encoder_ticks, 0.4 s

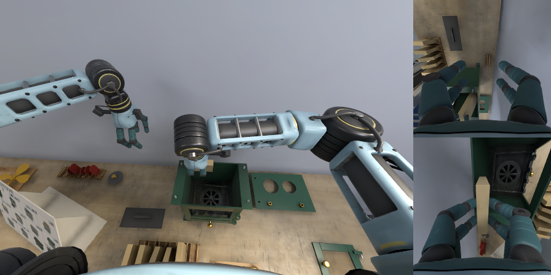R joints 85 10 -89 111 -112 95 99, 385 48 353, 30 0 -95, -95 -2 -30, 14, tips 19 -14 131, 19 16 131, -19 15 130, -19 -14 130. L joints 108 62 -106 109 -82 87 45, 454 269 386, 0 0 -100, 100 0 0, 55, tips 18 36 131, 19 -35 131, -19 -36 131, -19 36 131. Torso joints 852. Base. Camera 132 6 787, 64 4 -77, 6 -100 0
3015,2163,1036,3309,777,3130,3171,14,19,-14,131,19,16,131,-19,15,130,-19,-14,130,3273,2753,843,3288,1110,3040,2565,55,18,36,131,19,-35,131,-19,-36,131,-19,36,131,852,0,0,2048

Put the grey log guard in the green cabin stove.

2946,2155,945,3273,677,3052,3182,0,19,4,123,19,-13,116,-19,-13,115,-19,14,114,3273,2753,843,3289,1110,3040,2565,54,18,35,131,19,-35,131,-19,-36,131,-19,36,131,852,0,0,2048
